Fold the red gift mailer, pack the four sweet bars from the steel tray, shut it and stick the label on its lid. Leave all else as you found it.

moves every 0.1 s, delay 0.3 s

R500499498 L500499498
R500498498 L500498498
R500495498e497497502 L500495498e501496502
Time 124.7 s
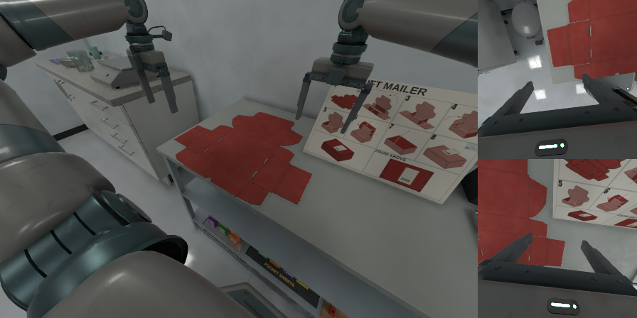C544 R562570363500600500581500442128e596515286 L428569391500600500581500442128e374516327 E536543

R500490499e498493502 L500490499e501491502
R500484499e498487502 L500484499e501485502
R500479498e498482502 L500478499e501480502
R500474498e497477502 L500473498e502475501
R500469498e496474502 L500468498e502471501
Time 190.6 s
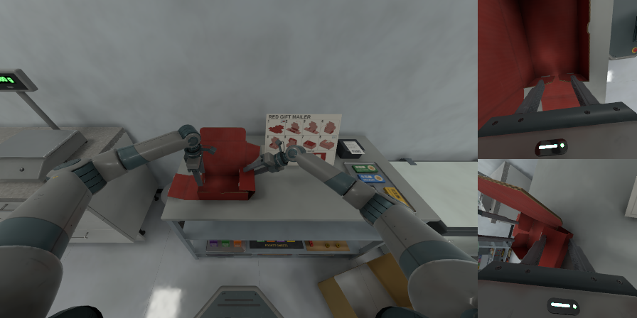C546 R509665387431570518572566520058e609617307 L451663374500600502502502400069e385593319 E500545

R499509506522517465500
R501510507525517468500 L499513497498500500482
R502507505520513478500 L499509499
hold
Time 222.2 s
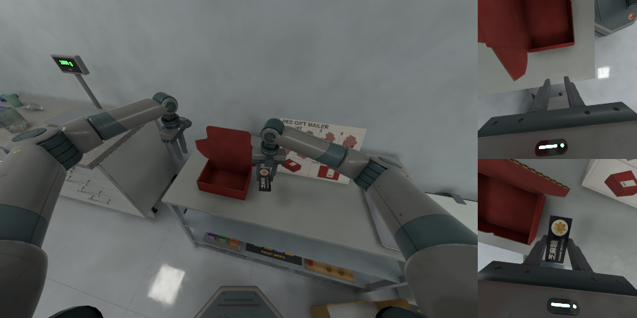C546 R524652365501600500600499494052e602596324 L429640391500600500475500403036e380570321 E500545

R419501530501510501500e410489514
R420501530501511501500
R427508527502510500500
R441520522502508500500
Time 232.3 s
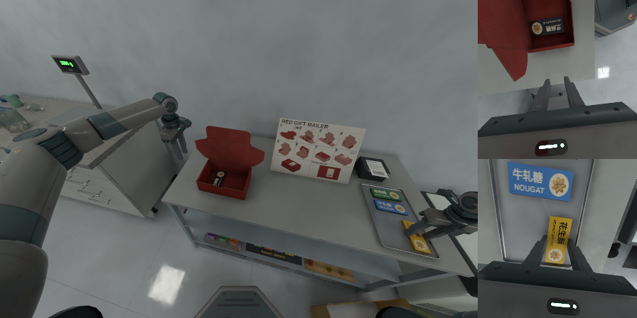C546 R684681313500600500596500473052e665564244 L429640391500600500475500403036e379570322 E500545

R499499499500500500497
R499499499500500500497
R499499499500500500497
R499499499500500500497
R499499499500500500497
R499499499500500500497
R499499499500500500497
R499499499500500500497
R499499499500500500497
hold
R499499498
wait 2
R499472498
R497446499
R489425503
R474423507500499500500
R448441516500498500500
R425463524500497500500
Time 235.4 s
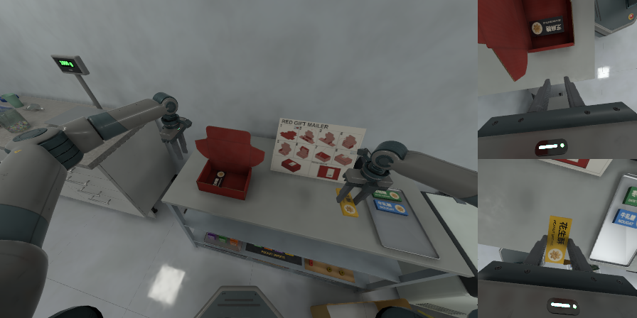C546 R606653338501600500599499483052e659576268 L429640391500600500475500403036e380570321 E500545

R400497532501496500497e432527577
R400497532501496500497e426523573
R400497532501495500497e421518569
R400496532501495501497
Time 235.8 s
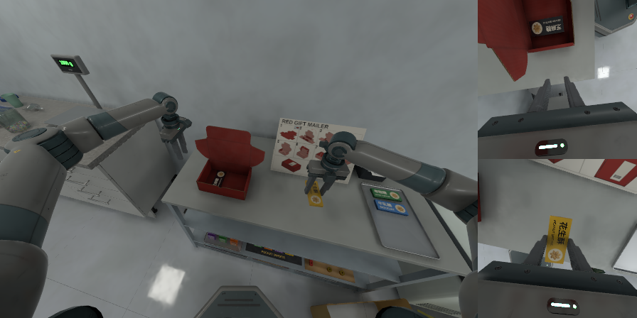C546 R576653348500600500599500488052e644587292 L429640391500600500475500403036e380570321 E500545

R400497532
R401497533
R404498533500501500500
R408499533501504500500
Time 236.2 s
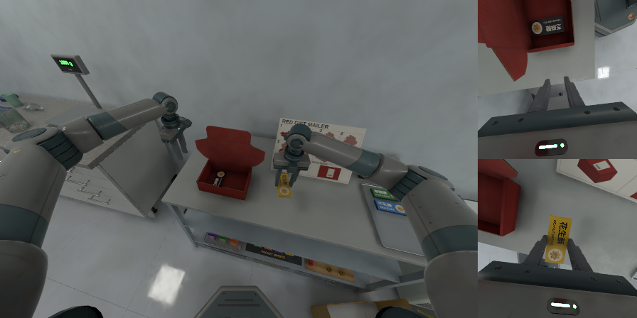C546 R545652358500600500600500492052e621594313 L429640391500600500475500403036e380570321 E500545

R414500534501509500497e411495530
R421503533501513501497
R435513529501514501497
R451524522501512501500
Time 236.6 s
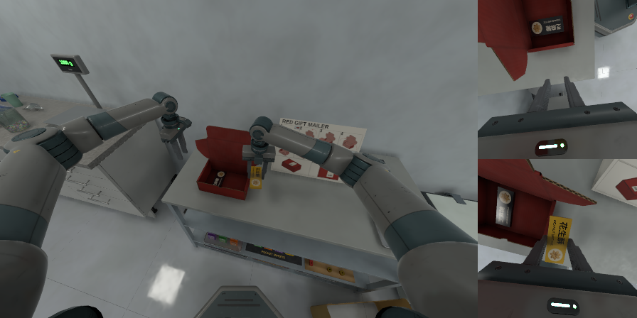C546 R515652369501600499600499491052e593596328 L429640391500600500475500403036e380570321 E500545

R471523514
hold
hold
R501502500
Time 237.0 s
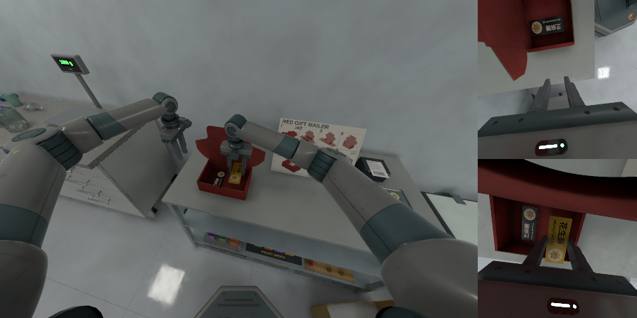C546 R495656377500600499598499478052e569595333 L430640391500600500475500403036e380570321 E500545

hold
hold
hold
hold
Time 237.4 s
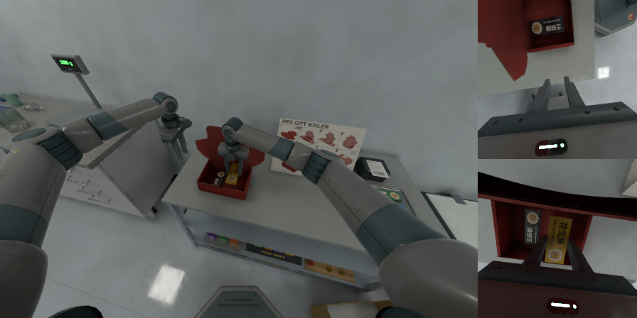C546 R492659379500600500597500476052e565597333 L430640391500600500475500403036e380570321 E500545

R502498499
R503498499
hold
hold
R501499499
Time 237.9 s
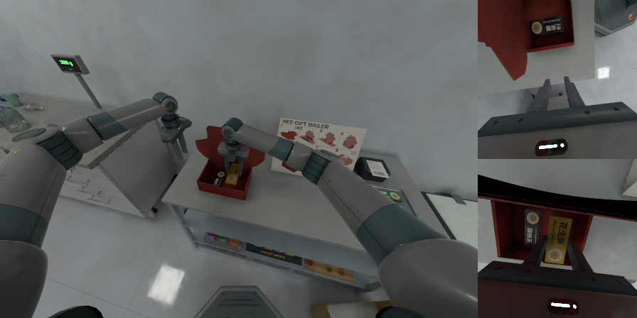C546 R492659379500600500597500476052e565597333 L430640391500600500475500403036e380570321 E500545

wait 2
R501519499500500499500
R501538499
R500553499
R500553500
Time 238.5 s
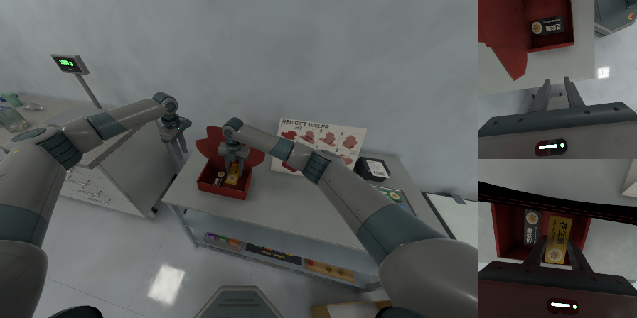C546 R493659379500600500597500476052e565597333 L430640391500600500475500403036e380570321 E500545

R501544499
R501531499e494510495
R501517499e496505497
hold
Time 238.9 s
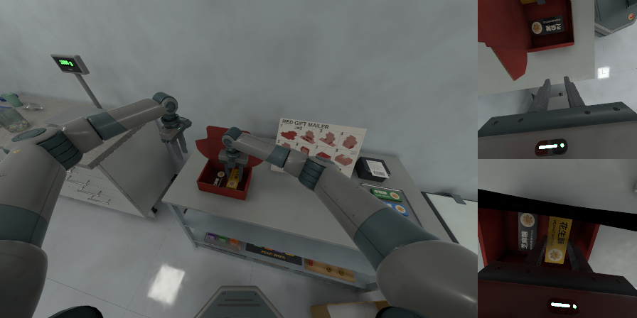C546 R492673379501600499597499476052e562603330 L430640391500600500475500403036e380570321 E500545

hold
hold
hold
R501500499500500500511
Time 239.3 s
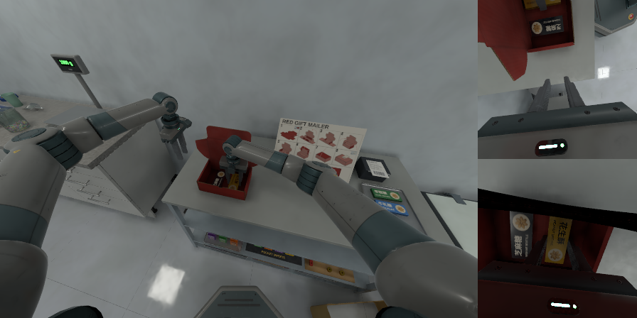C546 R493681379501600500597499476052e561606329 L430640391500600500475500403036e380570321 E500545

hold
hold
hold
R501485498
R500460498
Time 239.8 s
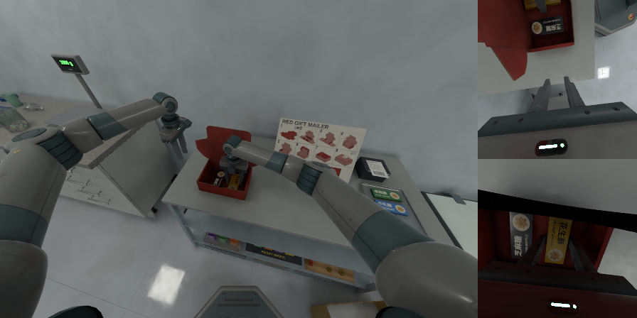C546 R493681379500600500597500476063e561606329 L430640391500600500475500403036e380570321 E500545

R503436498500499500500
R508422497500497500500e516465515
R526428492500490500500
R551447484500479500500
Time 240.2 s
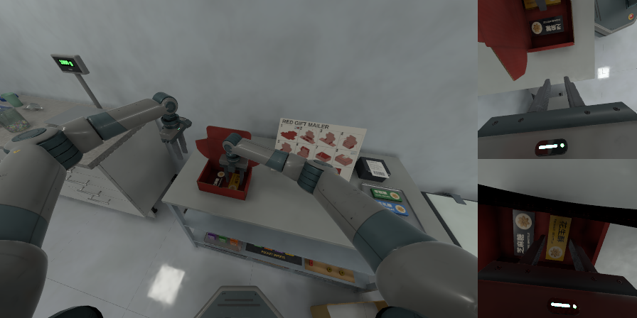C546 R492675379500600500597500476063e562604329 L430640391500600500475500403036e380570321 E500545

R576468477500470500497
R591483473499466500500
R598491473499467500500e592491474
R600497474499470499500e590490467
